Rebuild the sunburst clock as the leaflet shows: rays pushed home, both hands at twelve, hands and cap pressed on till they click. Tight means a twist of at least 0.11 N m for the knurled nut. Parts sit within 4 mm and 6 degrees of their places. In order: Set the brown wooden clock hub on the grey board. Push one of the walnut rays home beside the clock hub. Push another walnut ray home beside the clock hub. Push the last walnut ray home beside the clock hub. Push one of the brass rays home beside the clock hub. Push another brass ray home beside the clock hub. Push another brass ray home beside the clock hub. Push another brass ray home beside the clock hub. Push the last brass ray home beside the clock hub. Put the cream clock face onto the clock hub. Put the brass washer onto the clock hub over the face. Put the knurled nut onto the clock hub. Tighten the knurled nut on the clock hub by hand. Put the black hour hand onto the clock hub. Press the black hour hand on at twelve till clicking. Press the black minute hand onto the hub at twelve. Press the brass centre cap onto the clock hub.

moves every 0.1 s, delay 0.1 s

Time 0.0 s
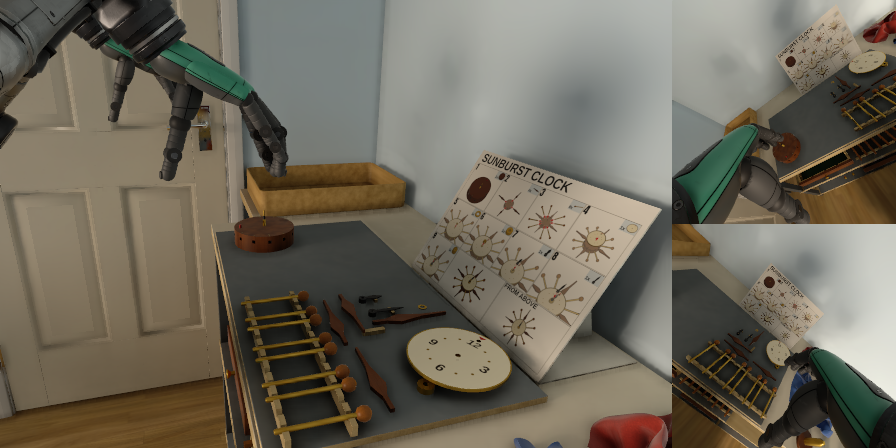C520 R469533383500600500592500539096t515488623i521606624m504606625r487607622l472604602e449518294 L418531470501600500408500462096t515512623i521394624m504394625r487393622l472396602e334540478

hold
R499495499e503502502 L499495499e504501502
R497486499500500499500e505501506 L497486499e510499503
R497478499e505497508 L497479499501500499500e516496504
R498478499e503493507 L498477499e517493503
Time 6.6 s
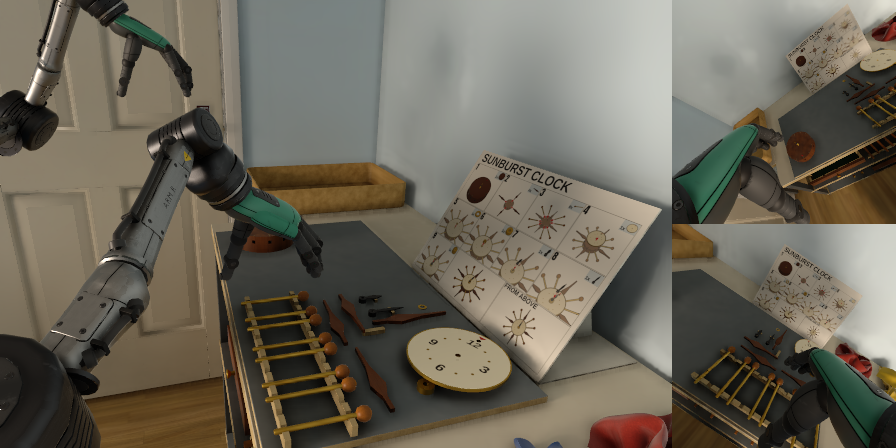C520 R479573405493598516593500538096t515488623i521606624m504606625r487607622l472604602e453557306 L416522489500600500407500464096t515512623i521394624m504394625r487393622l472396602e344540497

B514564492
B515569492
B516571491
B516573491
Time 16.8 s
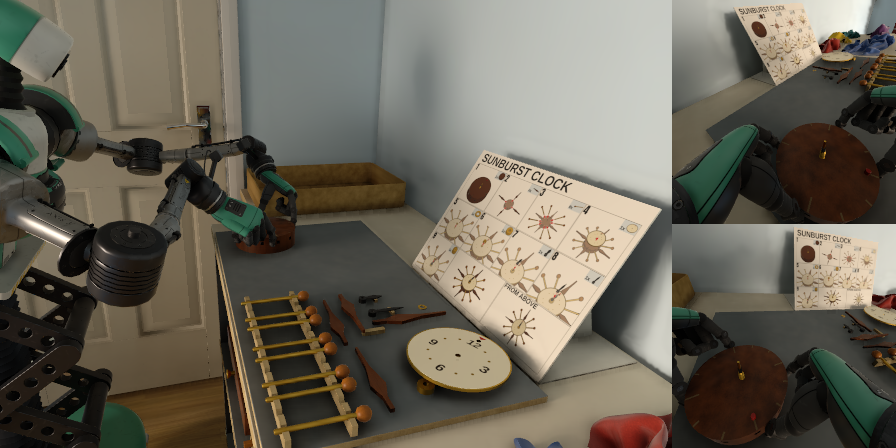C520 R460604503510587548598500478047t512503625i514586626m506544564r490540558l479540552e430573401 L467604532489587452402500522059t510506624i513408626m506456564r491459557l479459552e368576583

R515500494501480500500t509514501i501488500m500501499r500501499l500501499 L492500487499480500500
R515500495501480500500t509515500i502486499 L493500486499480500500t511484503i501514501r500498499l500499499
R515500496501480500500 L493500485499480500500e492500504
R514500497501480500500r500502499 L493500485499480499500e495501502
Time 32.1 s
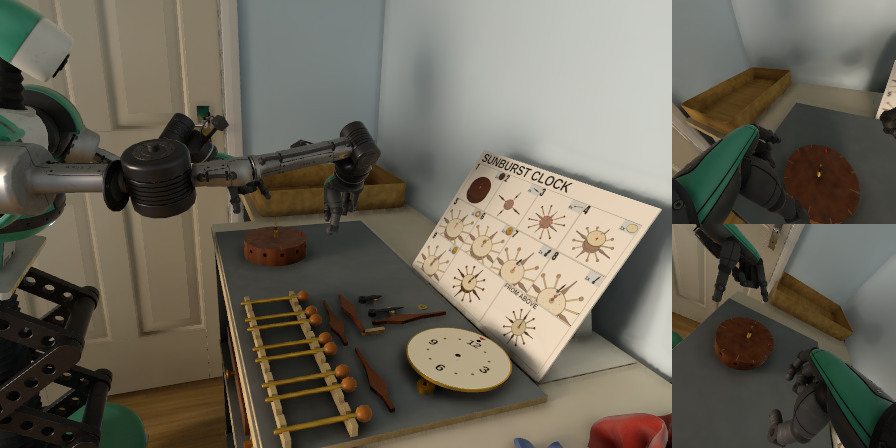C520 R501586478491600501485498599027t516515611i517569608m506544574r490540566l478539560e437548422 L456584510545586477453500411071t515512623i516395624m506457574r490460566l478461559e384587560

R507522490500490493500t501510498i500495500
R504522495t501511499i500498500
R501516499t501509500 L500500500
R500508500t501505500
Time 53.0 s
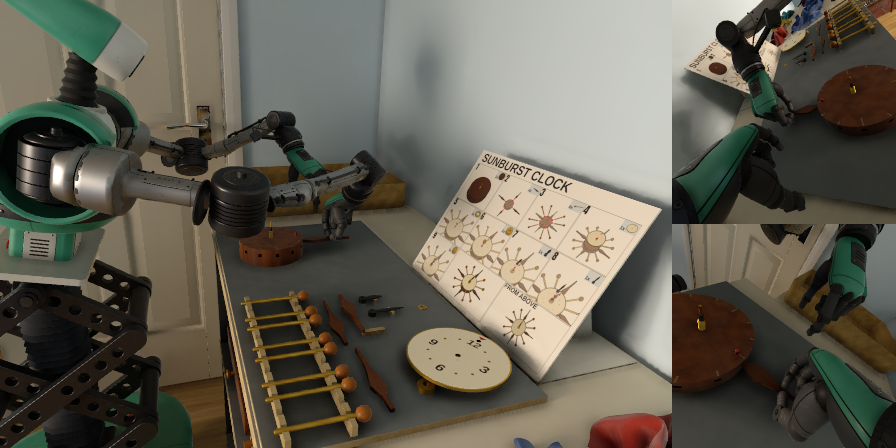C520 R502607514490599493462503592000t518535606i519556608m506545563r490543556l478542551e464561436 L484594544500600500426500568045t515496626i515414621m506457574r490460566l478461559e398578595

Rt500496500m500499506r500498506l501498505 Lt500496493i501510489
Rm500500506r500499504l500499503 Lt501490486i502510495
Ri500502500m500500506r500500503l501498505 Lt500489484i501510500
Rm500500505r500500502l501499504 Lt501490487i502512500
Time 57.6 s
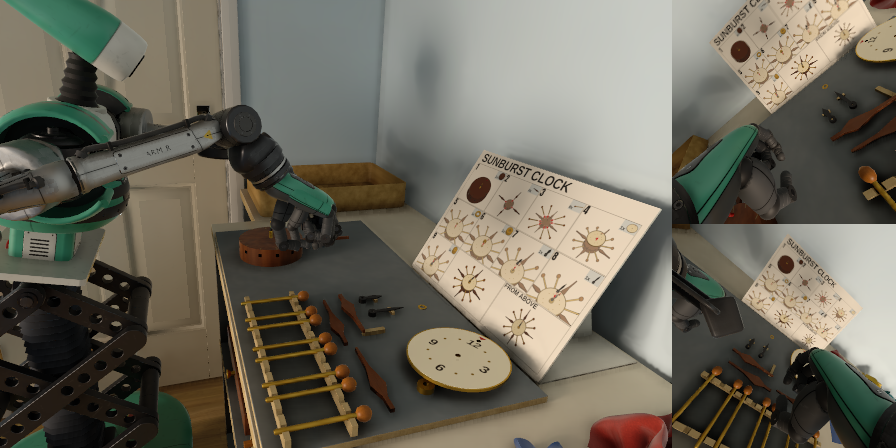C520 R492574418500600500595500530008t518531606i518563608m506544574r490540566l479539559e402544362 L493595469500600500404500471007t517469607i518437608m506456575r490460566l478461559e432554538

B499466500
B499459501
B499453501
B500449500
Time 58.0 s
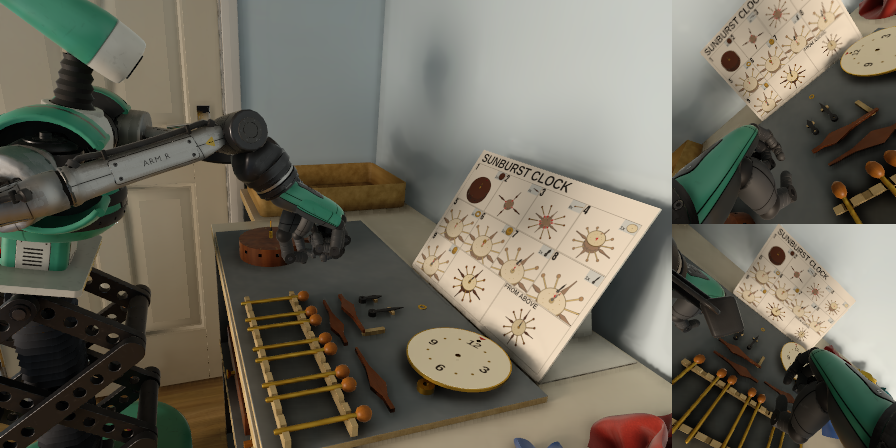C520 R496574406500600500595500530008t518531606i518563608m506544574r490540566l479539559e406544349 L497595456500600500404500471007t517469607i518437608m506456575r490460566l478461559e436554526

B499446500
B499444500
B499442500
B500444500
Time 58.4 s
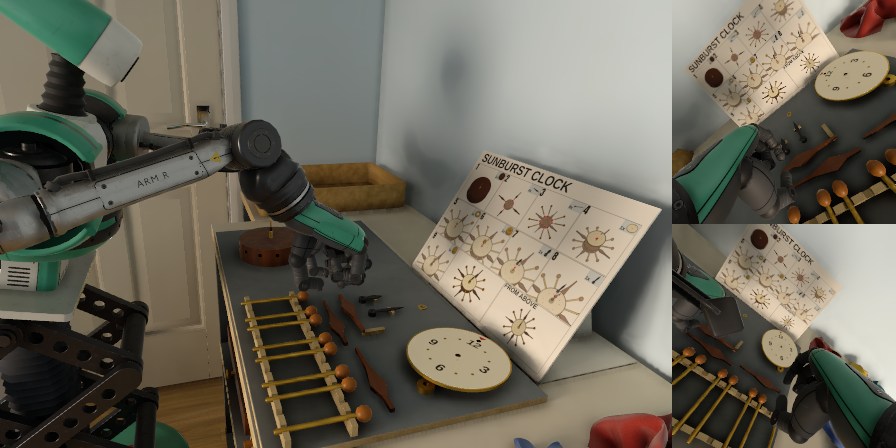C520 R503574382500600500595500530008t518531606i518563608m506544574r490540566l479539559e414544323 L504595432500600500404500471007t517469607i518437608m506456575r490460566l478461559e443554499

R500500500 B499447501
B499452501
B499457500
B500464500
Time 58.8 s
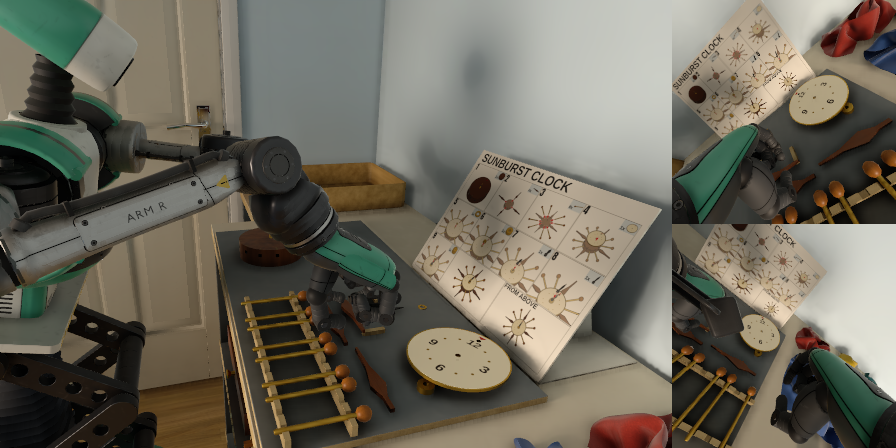C520 R509574362500600500595500530008t518531606i518563608m506544574r490540566l479539559e419544304 L510595412500600500404500470007t517469607i518437608m506456575r490460566l478461559e449554480

B500471500
B500480500
B500490500
hold
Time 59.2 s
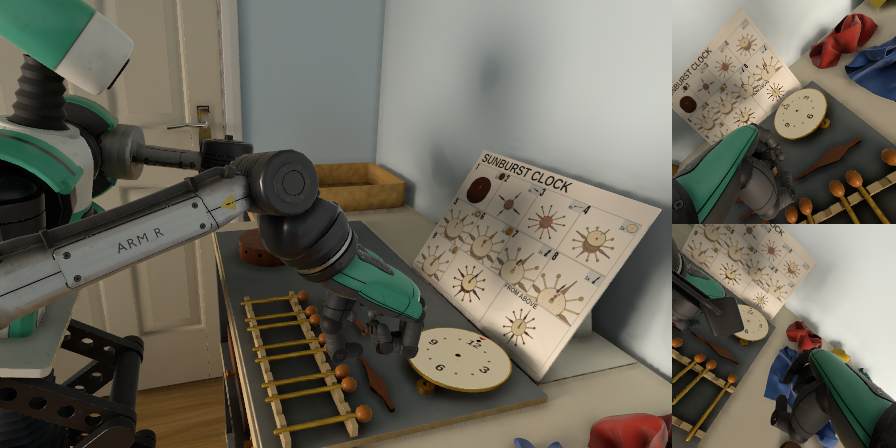C520 R512575352500600501595500530008t518531606i518563608m506544574r490540566l479539559e422544296 L513596402500600500404500471007t517469607i518437608m506456575r490460566l478461559e451554473

hold
hold
hold
L500501499
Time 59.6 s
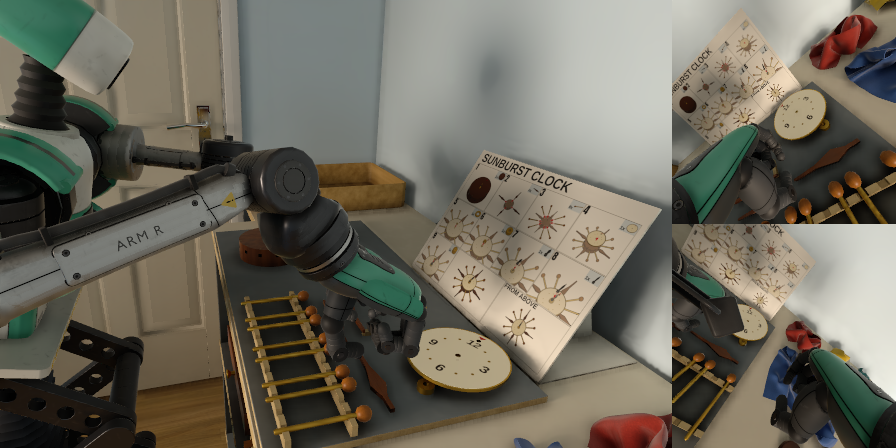C520 R512574352500600500595500530008t518531606i518563608m506544574r490540566l479539559e422544295 L513595402500600500404500470007t517469607i518437608m506456575r490460566l478461559e452554472

L501507498e500499499
L502515497e500501496
L503523495e499506494
L504527494
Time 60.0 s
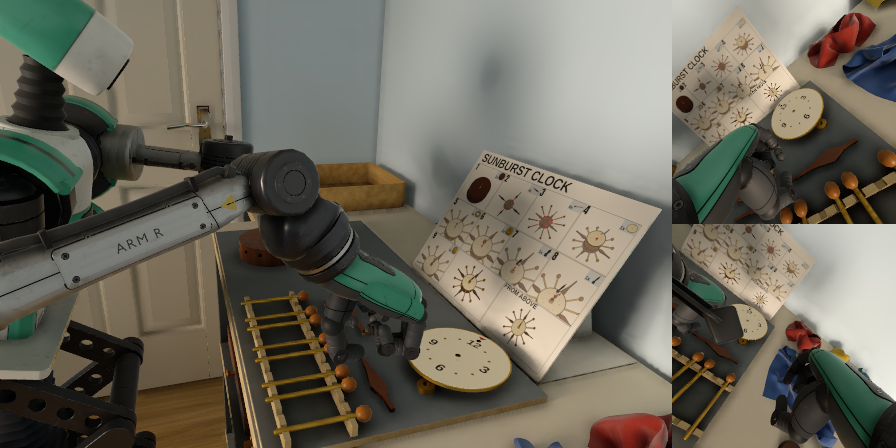C520 R512574352500600500595500530008t518531606i518563608m506544574r490540566l479539559e422544295 L514598401500600500404500471007t517469607i518437608m506456575r490460566l478461559e452554471

L504525495
L502520497500501500500
L501516499
L500514500
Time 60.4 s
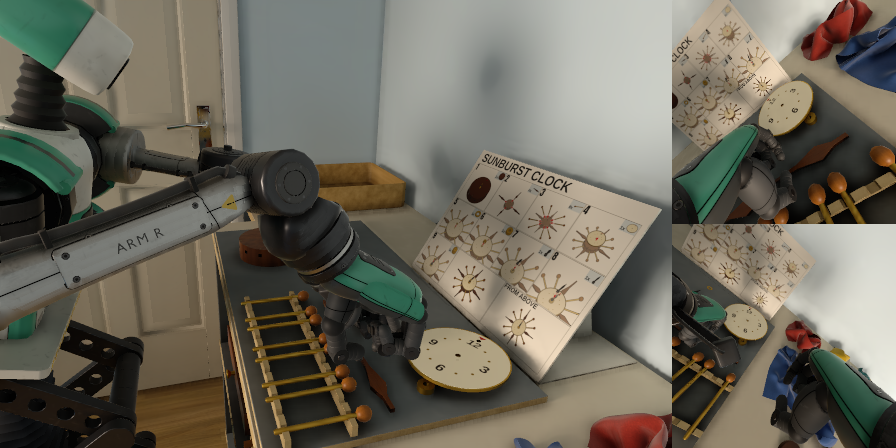C520 R512574352500600500595500530008t518531606i518563608m506544574r490540566l479539559e422544295 L515608399500600500404500471007t517469607i518437608m506456575r490460566l478461559e451558468

L500512500
L500510500
L500506500
hold
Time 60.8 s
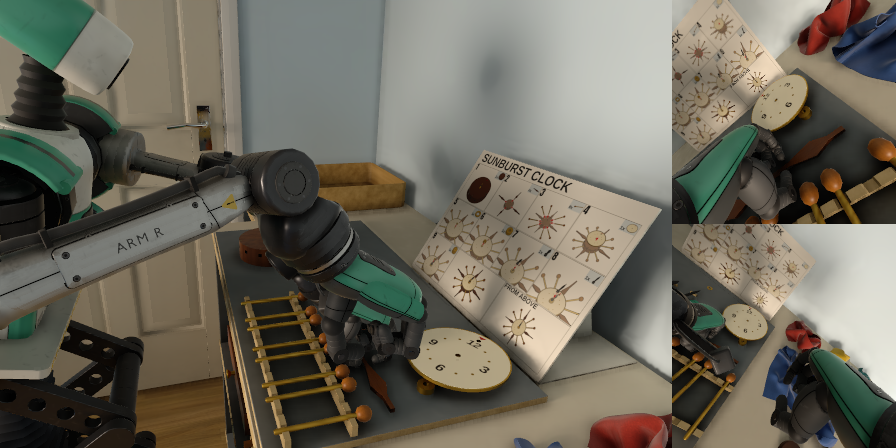C520 R512574352500600500595500530008t518531606i518563608m506544574r490540566l479539559e422544295 L515613399500600500404500471007t517469607i518437608m506456575r490460566l478461559e450561468

L499501500
Li499500500
Lt500497500i500503500
Lt500495500i500505500
hold
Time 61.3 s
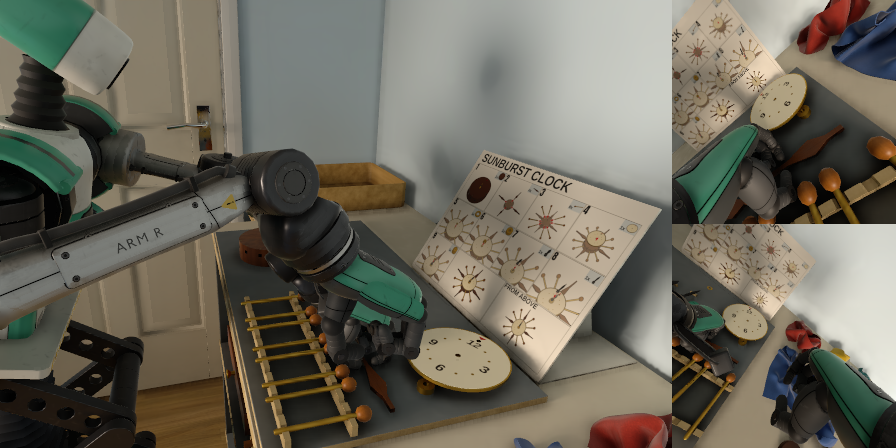C520 R512574352500600500595500530008t518531606i518563608m506544574r490540566l479539559e422544295 L515614399500600500404500471005t517468607i518438608m506456575r490460566l478461559e450561468

Li500505500
Li501505500
hold
Lt500499500i501505500
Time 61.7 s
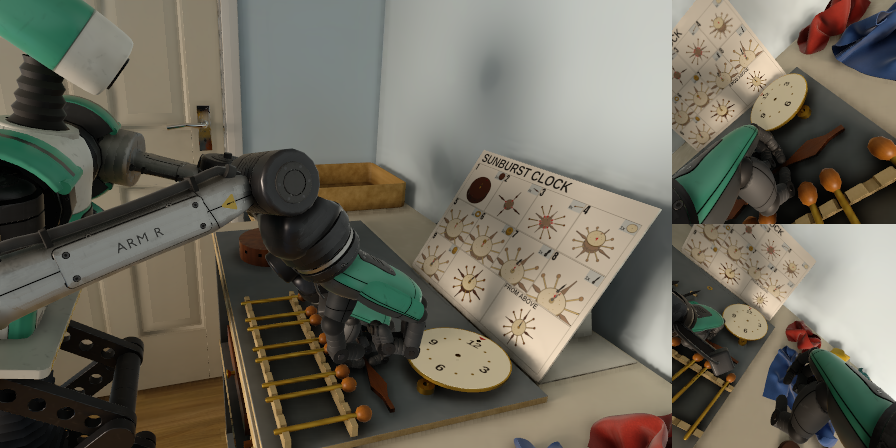C520 R512574352500600500595500530008t518531606i518563608m506544574r490540566l479539559e422544295 L515614399500600500404500471000t517464607i519443608m506456575r490460566l478461559e450561468

Lt500498500i500505500
Lt500501499i500501499
Lt501495496i501506496m500500498r500500499l501500499
Lt502489492i503511492m500500497r500500497l501500497
Lt502484490i503514491
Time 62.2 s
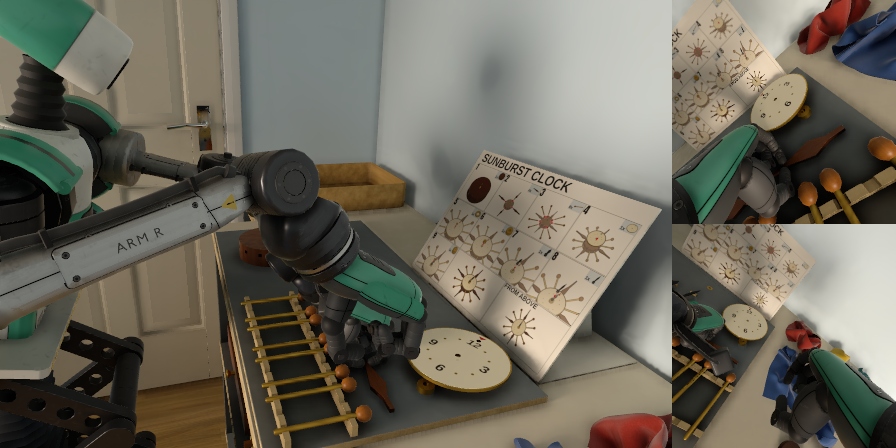C520 R512574352500600500595500530008t518531606i518563608m506544574r490540566l479539559e422544295 L515614399500600500404500471000t518464606i519445607m506456574r490460565l479461559e450561468

L500499500t502485491m500500497r500500497
L500496500i503515491m500500497r500500497l501499497
L500492500t502484491m500500497
L500487500m500500497r500500497
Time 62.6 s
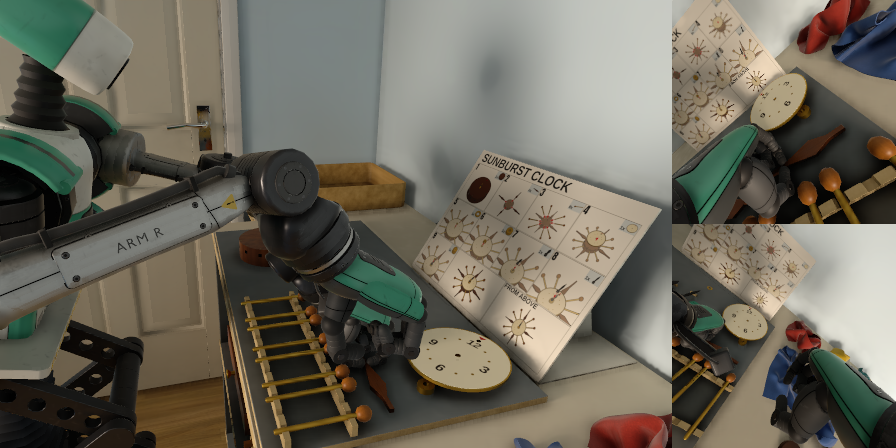C520 R512574352500600500595500530008t518531606i518563608m506544574r490540566l479539559e422544295 L515614399500600500404500471000t518463606i519446607m506456570r490460562l479461556e450561468

L500485500m500500497r500499497l500500498
L500484500
L500484500m500500497r500499498l500500498
L500490500
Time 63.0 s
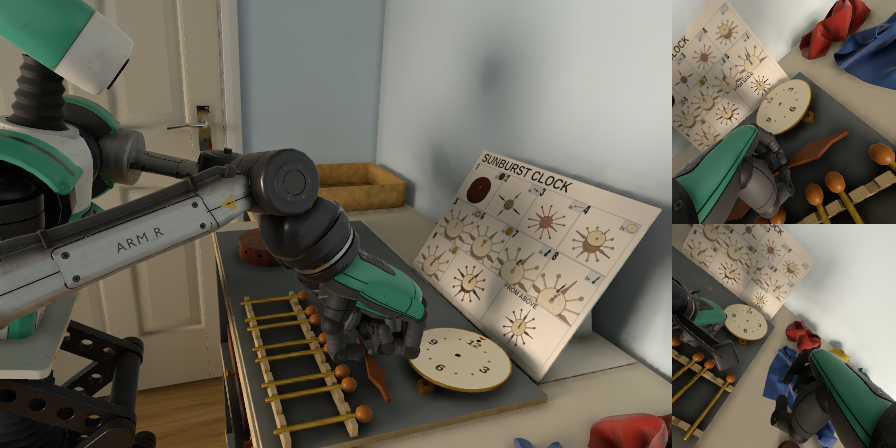C520 R512574352500600500595500530008t518531606i518563608m506544574r490540566l479539559e422544295 L515607399500600500404500471000t518463606i519446608m506456567r491459558l479460553e451558468

hold
Lm500499498r499499499l500499499
hold
hold
L499490500m500500499r500499499l500499499e501492501
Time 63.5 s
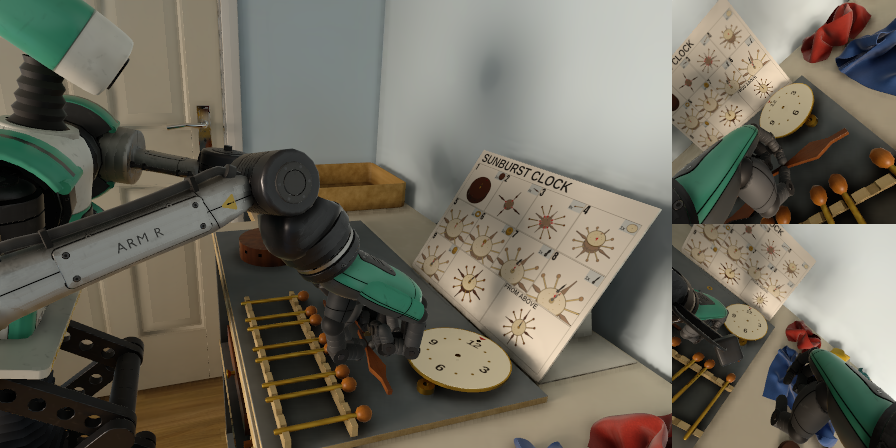C520 R512574352500600500595500530008t518531606i518563608m506544574r490540566l479539559e422544295 L515606399500600500404500471000t518463606i519446608m506455563r490458557l479459551e451558468

L499480500
L500465501e502476501
R500499499 L500456502e502467502
R502497492 L497449508e500459509
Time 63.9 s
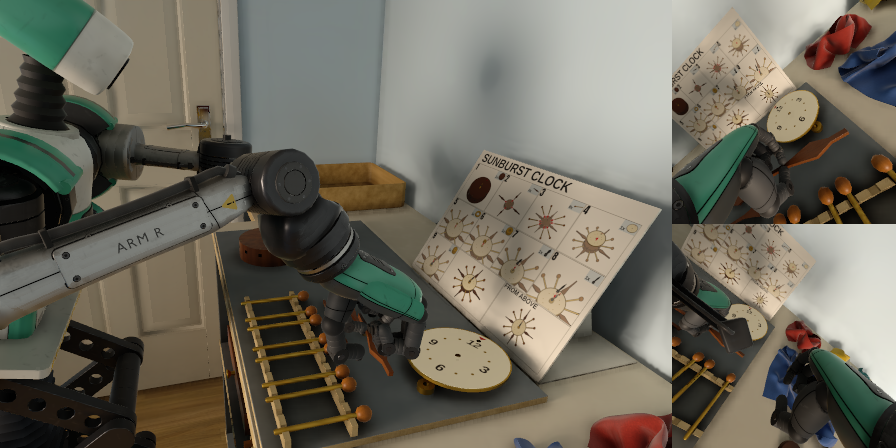C520 R512574352500600500595500530008t518531606i518563608m506544574r490540566l479539559e422544295 L515596399500600500404500471000t518463606i519446608m507455563r490458556l478458551e451553469

R505495484 L492453517e498459519
R509491478500500501500 L484466533500499500500e495467538
R509490481499501502500 L478483548e492483554
R503492509498502504500 L475494557500499500500e488494561
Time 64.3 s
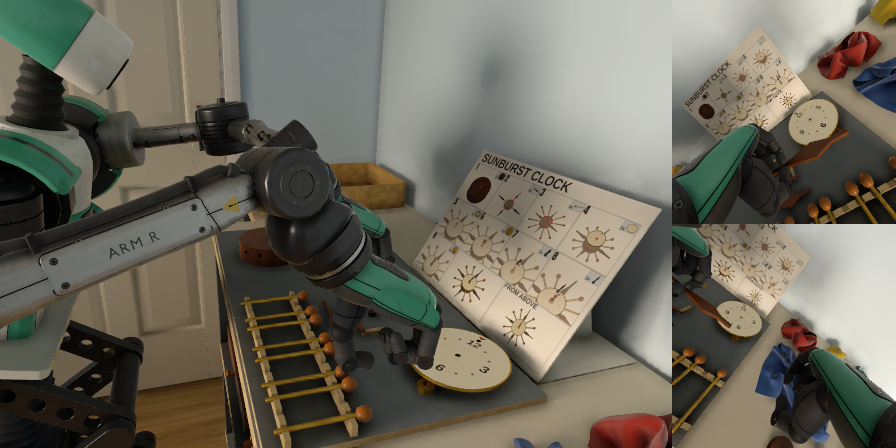C520 R515572345499600500595501530008t518531606i518563608m506544574r490540566l479539559e421544295 L511580409501600500404501471000t518463606i519446608m507455563r490458556l478458551e451537477

R495498541498502505500 L474498559e483499561
R490503560498502506500 L473501558500499501500e479502558
R489504563498502505500 L474501558e474504557
R489503562498502505500 L474501558500499501500e470505553
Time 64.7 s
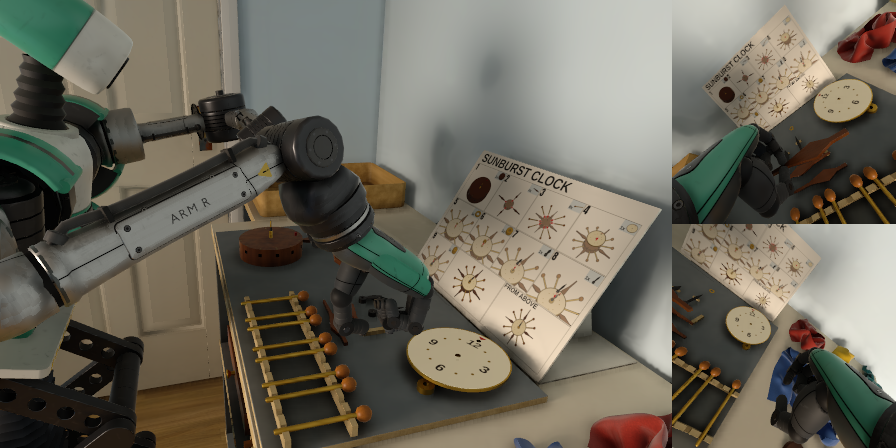C520 R513571361492600498596508527008t518531606i518563608m506544574r490540566l479539559e432544297 L501579432501600500405501470000t518463606i519446608m507455563r490458556l478458551e445536502

R488503562499502505500 L474501558e464504552
R488503562499502506500 L473501558500499501500e459505549
R488503562498502506500 L473501558e454506546
R489503562498502505500 L473500558501499501500e452510540
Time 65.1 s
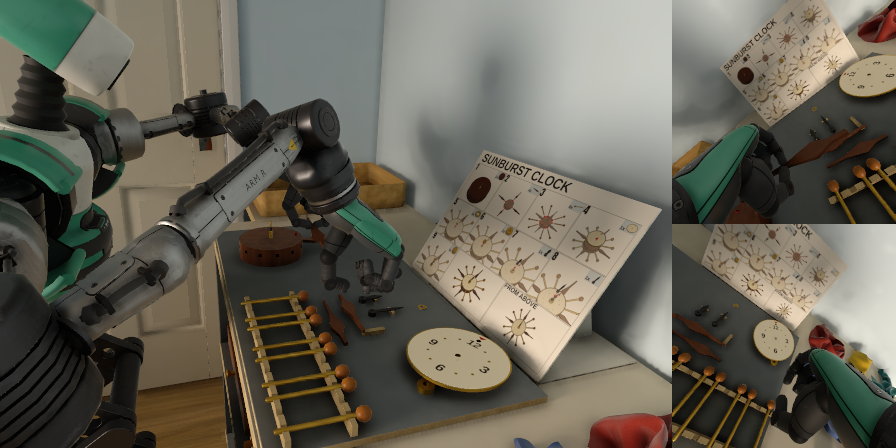C520 R508573386484599497596516524008t518531606i518563608m506544574r490540566l479539559e452547307 L491579456501600499405501469000t518463606i519446608m507455563r490458556l478458551e431538523

R488504561498502505500 L474501558
R488504561499501505500 L474501558500498500500
R488503561499501506500 L473501558
R489503561499502506500e530497558 L473500558
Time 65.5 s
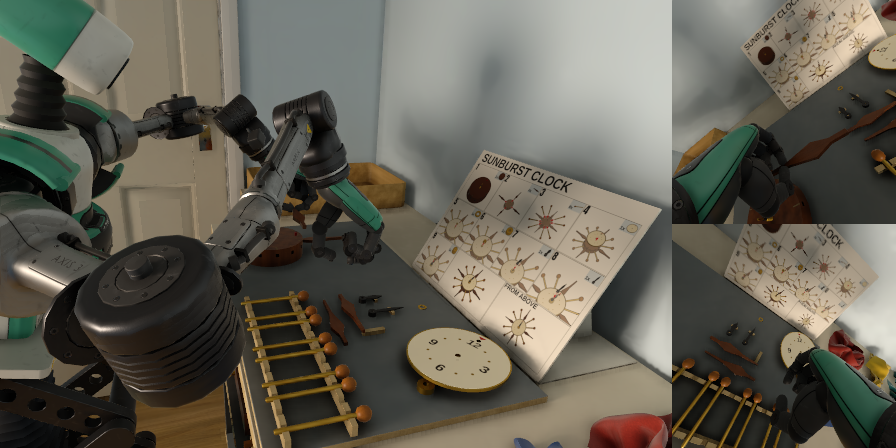C520 R504574414475597495594525521008t518531606i518563608m506544574r490540566l479539559e475548332 L480579482502600499406502467000t518463606i519446608m507455563r490458556l478458551e403543542

R488504561499502505500e524495558 L473500557
R488504561499502505500e518495559 L474500557501499501500
R488503560499502505500 L474499557
R489503560500502505500 L473499557
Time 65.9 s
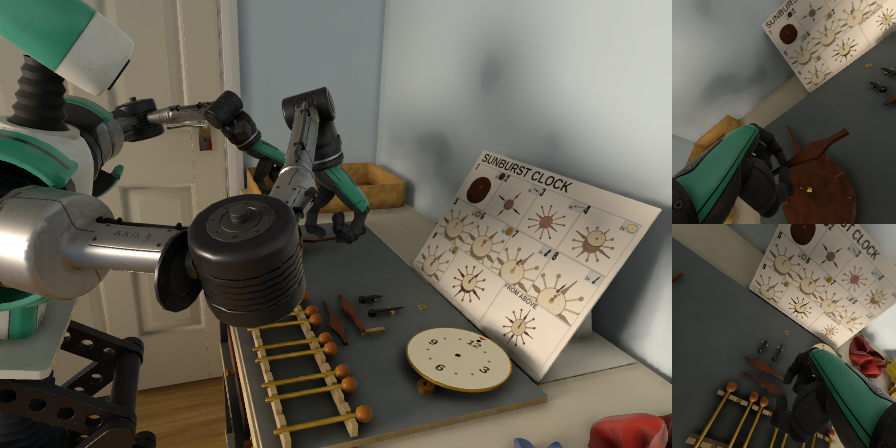C520 R499576439467594494592534518008t518531606i518563608m506544574r490540566l479539559e484546356 L470579506502600500406502466000t518462606i519446608m507455563r490458556l478458551e377545547

R489504561500502505500 L473500557500499500500
R488504561499502505500e497495560 L473500556
R488504561499502505500e492485558 L474501556500498500500
R489504560500502505500e487484557 L474506555
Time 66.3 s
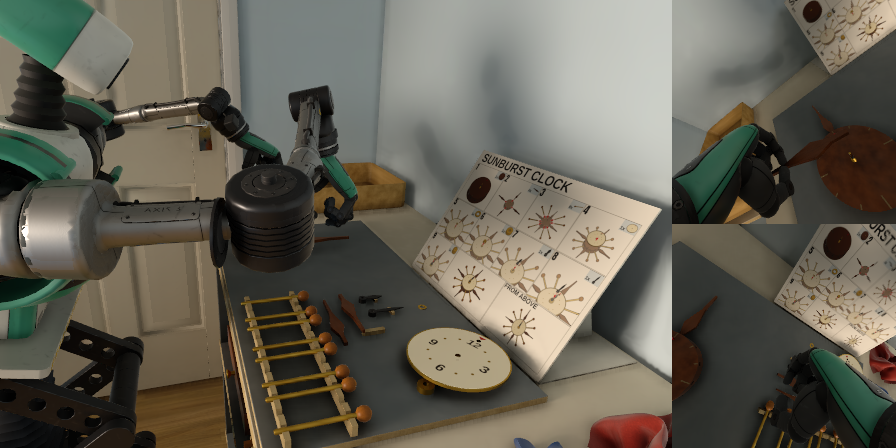C520 R495577461460591493590540515008t518531606i518563608m506544574r490540566l479539559e484546375 L461579527502600500406502465000t518462606i519446608m507455563r490458556l478458551e359546544

R489503560500502505500e480488558 L476515552
R489503559500502505500e473486559 L483532538e476504488
R490505556500502504500e467483557 L490549522
R493513543501502503500e471492545 L496555508i503515489r500499500
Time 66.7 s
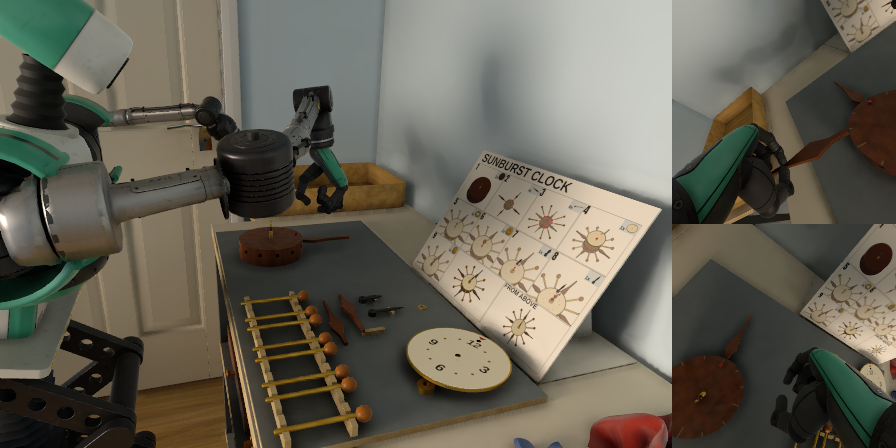C520 R491579485453588493587548512008t518531606i518563608m506544574r490540566l479539559e477539400 L454588545502600500407502464000t518462606i519446608m507455563r490458556l478458551e345547539

R496519529501502502500e478505530 L498550502
R499521514 L500535498
R500519504 L500523498
R501510500 L501510499
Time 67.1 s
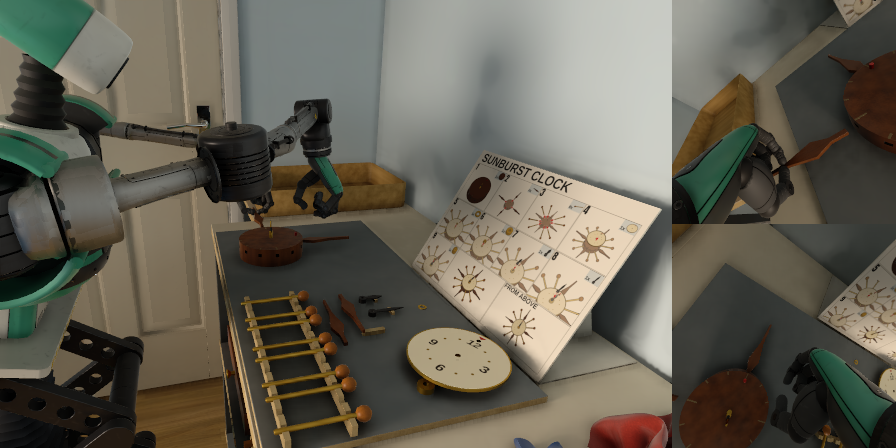C520 R489586496450586493586550510008t518531606i518563608m506544574r490540566l479539559e468539414 L453607547502600500407502464000t517463606i519446608m507455563r490457556l478458551e344548538

L500504499
hold
hold
hold
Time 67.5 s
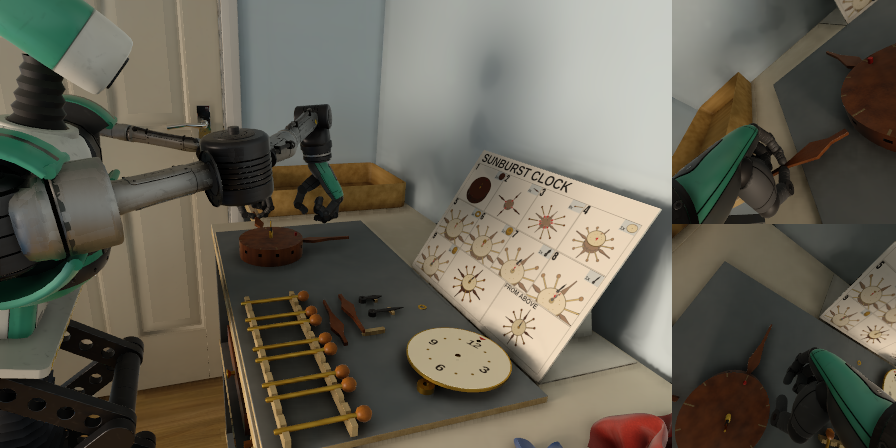C520 R489588496450587494586550511008t518531606i518563608m506544574r490540566l479539559e468541414 L453608546502600500407502464000t517463606i519446608m507455563r490457556l478458551e345548539

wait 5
L502499499501500497500
L503499499501500494500
L502499498501500493500
L502498498502501493500
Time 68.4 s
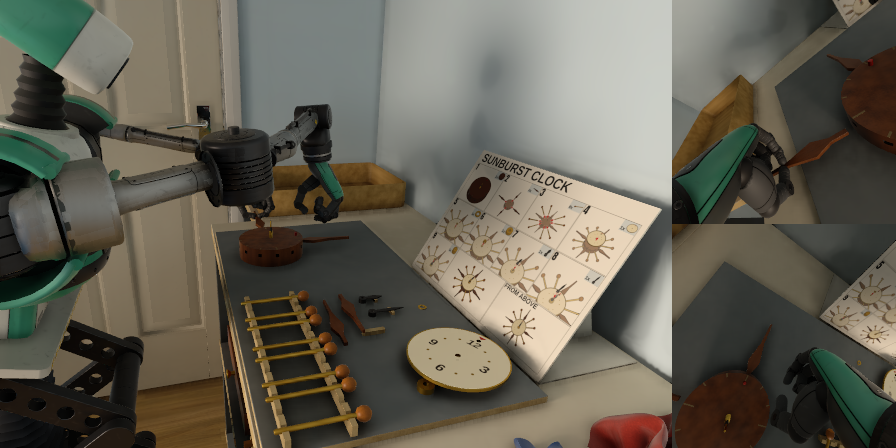C520 R489588496450587494586550511008t518531606i518563608m506544574r490540566l479539559e468541414 L454608546506600501407506464000t517463606i519446608m507455563r490457556l478458551e344548538

R500500500 L503498496
L503499494
L502500495
hold
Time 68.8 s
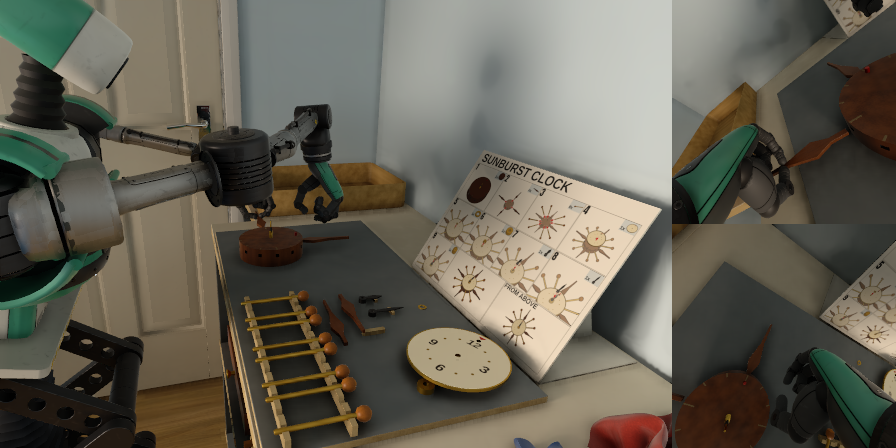C520 R489588496450587494586550511008t518531606i518563608m506544574r490540566l479539559e468541414 L455608545512599502407512465000t517463606i519446608m507455563r490457556l478458551e343547537

hold
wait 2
L500500500500500499500t503485491
hold
L500500497
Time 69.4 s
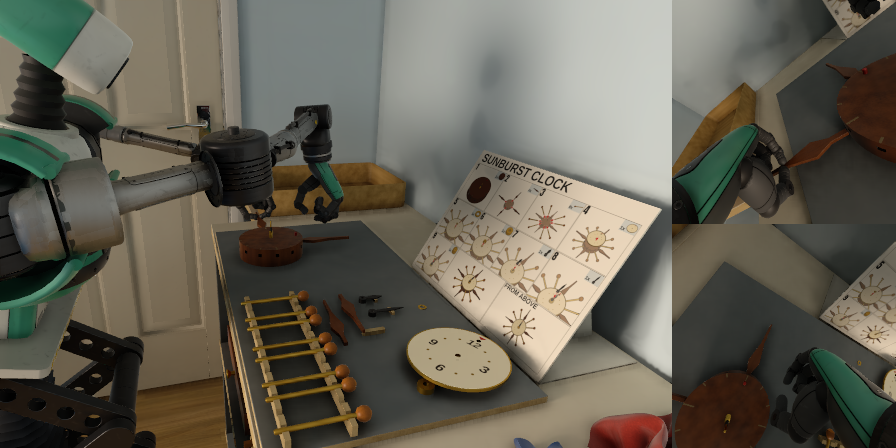C520 R489588496450587494586550511008t518531606i518563608m506544574r490540566l479539559e468541414 L455608544512599502407512465000t517463606i519446608m507455563r490457556l478458551e343547537

L501500495
L502500494
L502500495
L501499495
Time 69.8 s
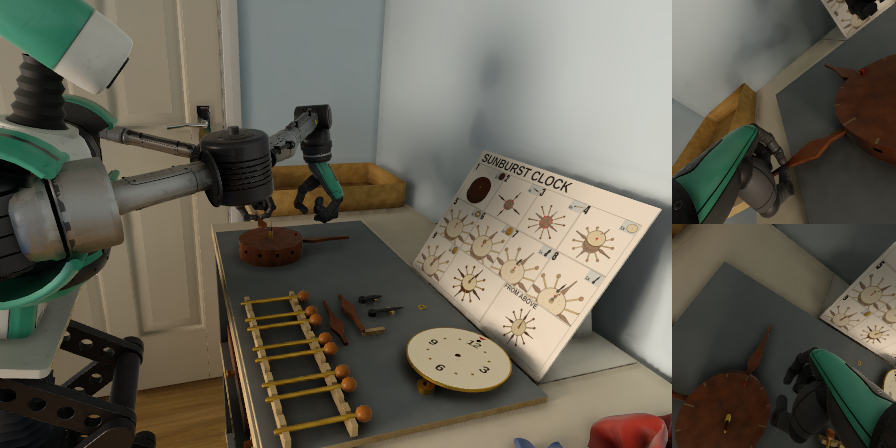C520 R489588496450587494586550511008t518531606i518563608m506544574r490540566l479539559e468541414 L456608543513599502407513464000t517463606i519446608m507455563r490457556l478458551e343548538

hold
hold
hold
L500499502
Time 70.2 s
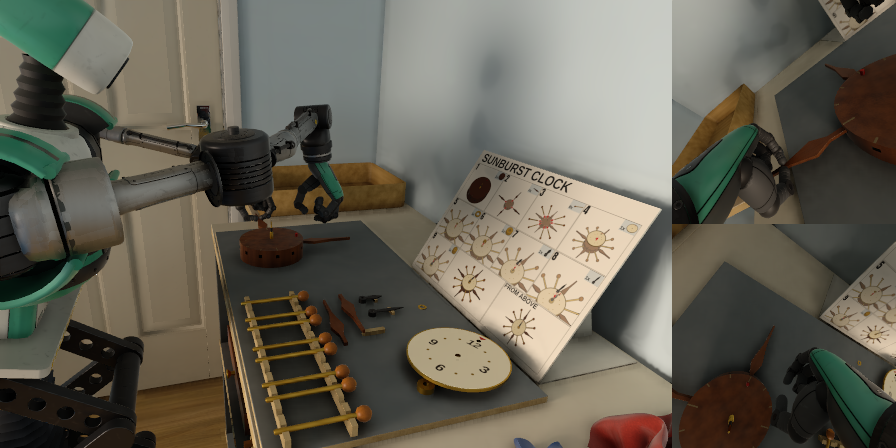C520 R489588496450587494586550511008t518531606i518563608m506544574r490540566l479539559e468541414 L456608542513599502407513465000t518463606i519446608m507455563r490457556l478458551e343548538

L500499503499500499500
hold
L499500501500500500500
hold
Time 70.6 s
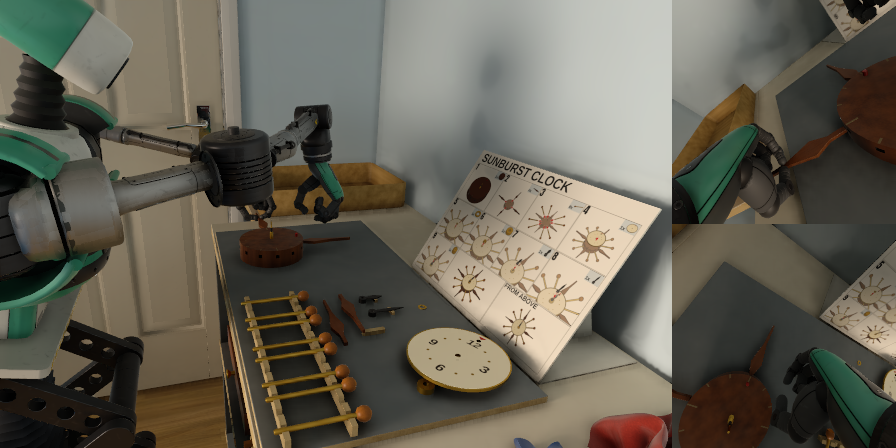C520 R489588496450587494586550511008t518531606i518563608m506544574r490540566l479539559e468541414 L456608543513599501407513465000t518463606i519446608m507455563r490457556l478458551e343547537

hold
hold
L499499503500502501500
L499499506500504502500
L500499503500504502500
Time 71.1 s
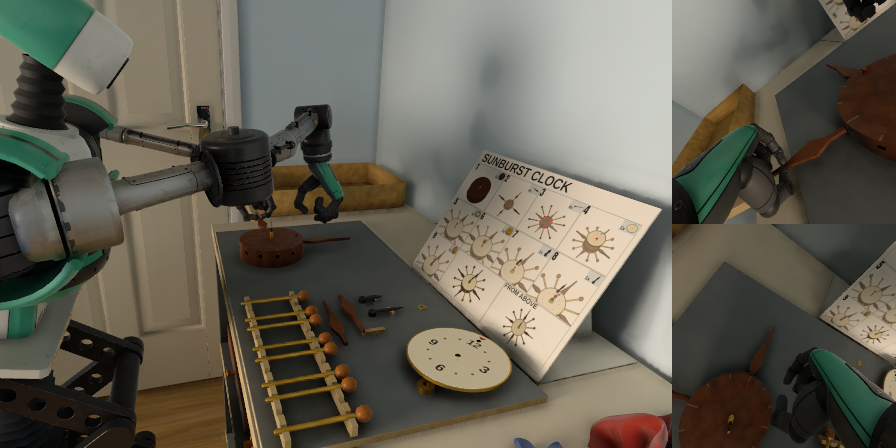C520 R489588496450587494586550511008t518531606i518563608m506544574r490540566l479539559e468541414 L456608544512599502407512466000t518463606i519446608m507455563r490457556l478458551e343547537

L501500497
hold
hold
hold
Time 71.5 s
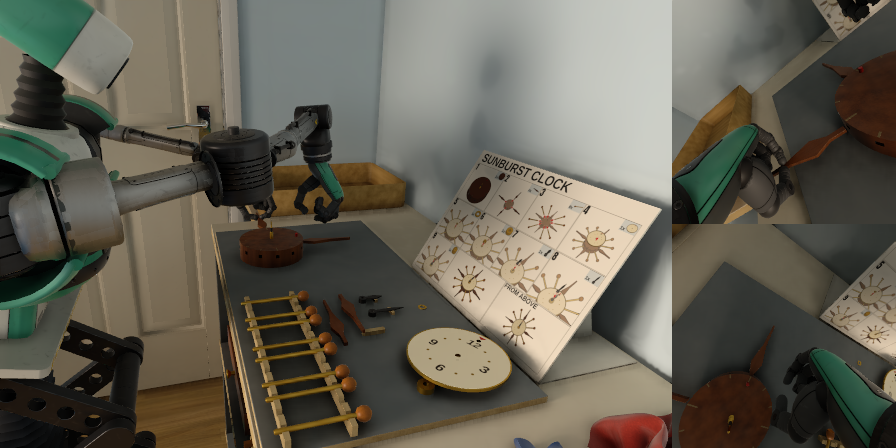C520 R489588496450587494586550511008t518531606i518563608m506544574r490540566l479539559e468541414 L456608543511599501406511469000t518463606i519446608m507455563r490457556l478458551e343547538

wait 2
L501499499
L502499498501501500500
L502499496
L502499495
L502499494
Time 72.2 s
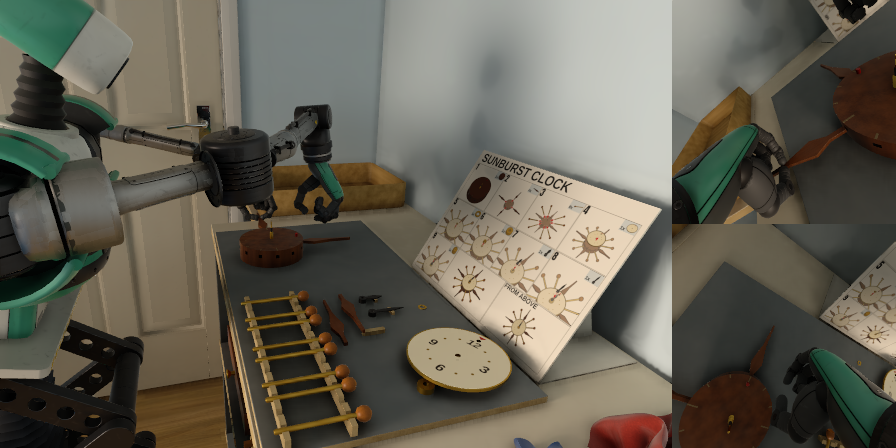C520 R489588496450587494586550511008t518531606i518563608m506544574r490540566l479539559e468541414 L456608542511599502405511470000t518463606i519446608m507455563r490457556l478458551e344547538

L502499495
L501500497
hold
L499500499
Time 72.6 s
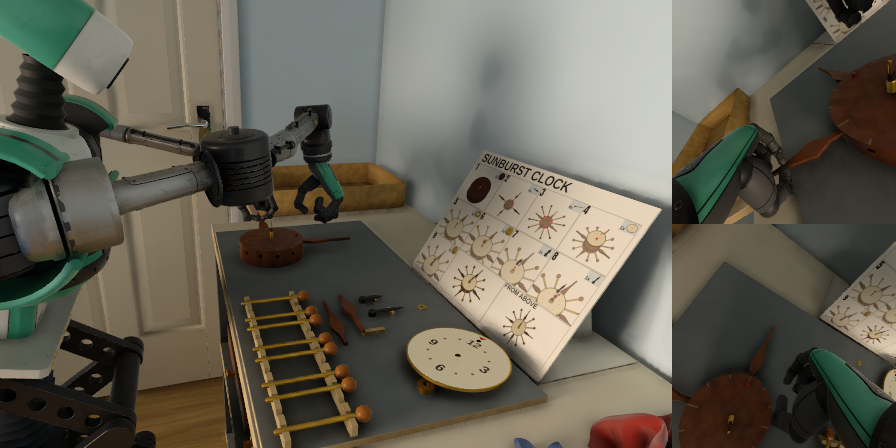C520 R489588496450587494586550511008t518531606i518563608m506544574r490540566l479539559e468541414 L457608541511599502405511470000t518463606i519446608m507455563r490457556l478458551e345547538

hold
hold
hold
L502499495
L504499490i504515488
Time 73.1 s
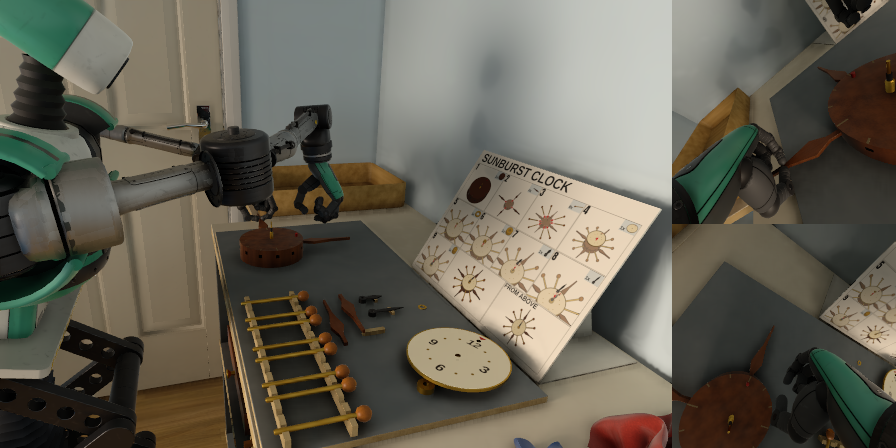C520 R489588496450587494586550511008t518531606i518563608m506544574r490540566l479539559e468541414 L457608541511599502405511470000t518463606i519446608m507455563r490457556l478458551e344547538

L504499488
L503500490
L502500494
hold
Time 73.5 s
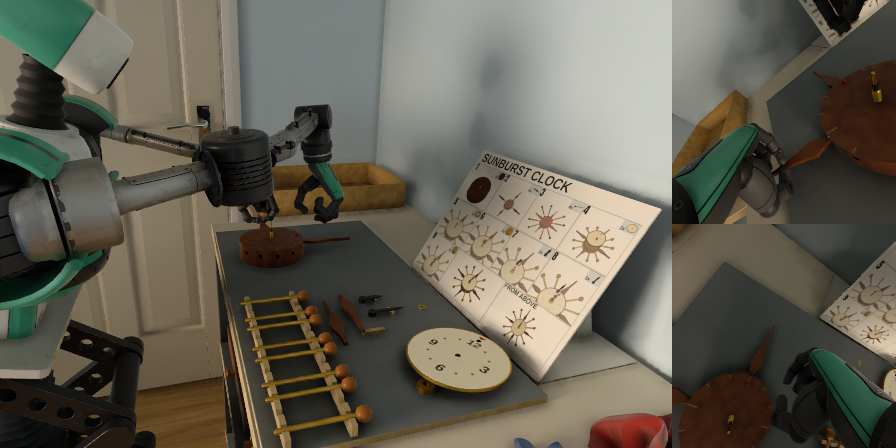C520 R489588496450587494586550511008t518531606i518563608m506544574r490540566l479539559e468541414 L458608537511599502405511470000t518463606i519446608m507455563r490457556l478458551e346547539

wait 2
Lt501492496i502508494
Lt501500500i500501500
Lt500501500i500499500
Lt500502500i499498500
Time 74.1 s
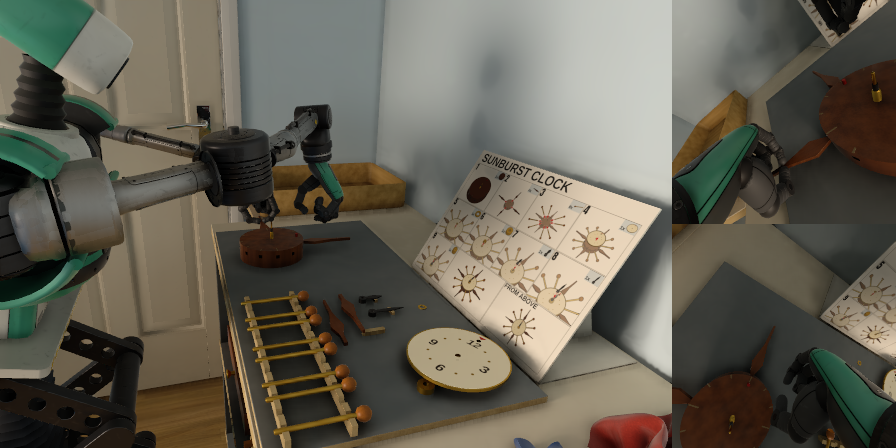C520 R489588496450587494586550511008t518531606i518563608m506544574r490540566l479539559e468541414 L458608536511599502405511470000t518463606i519446608m507455563r490457556l478458551e346547539

Lt499503500i499496500m500500501
Lt500507501i499493500m500501504r500501502l500501501
Lt500505500i499493500m500502507r500500504l500502505
Lm500502507r500502504l500502504
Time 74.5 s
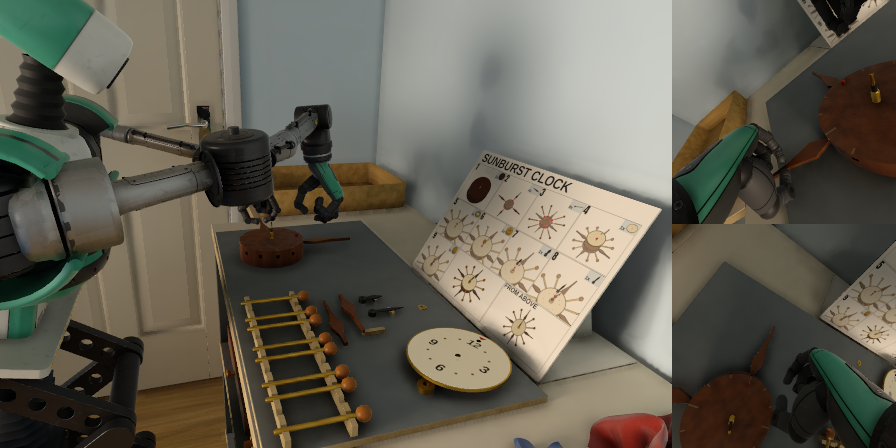C520 R489588496450587494586550511008t518531606i518563608m506544574r490540566l479539559e468541414 L458608536511599502405511470004t517468607i518440608m507456565r490457557l478459551e346547539

Lm500500506r500502506l501501506
Lm500499505r500502505
L500496500r500501505l501500504
L500489500r500500502
